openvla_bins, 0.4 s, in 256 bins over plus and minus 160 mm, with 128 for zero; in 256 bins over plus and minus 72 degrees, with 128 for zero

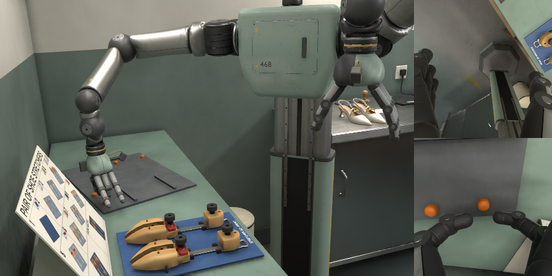R -338 189 1312, 7 96 26, 60 17 -78, 25, tips 0 -22 129, 23 102 129, 0 20 131, -23 100 131. L 296 -22 809, 4 96 29, -89 -9 45, 126, tips 0 76 145, 23 -74 147, 0 -74 147, -23 -74 147. Base. Camera 1429, -4 -96 -29

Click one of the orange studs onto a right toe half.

129 130 129 128 128 128 49 128 128 128 128 128 128 128 128 128 128 128 128 128 128 128 128 128 128 255 128 128 128 128 128 128 128 128 128 128 128 128 128 128 128
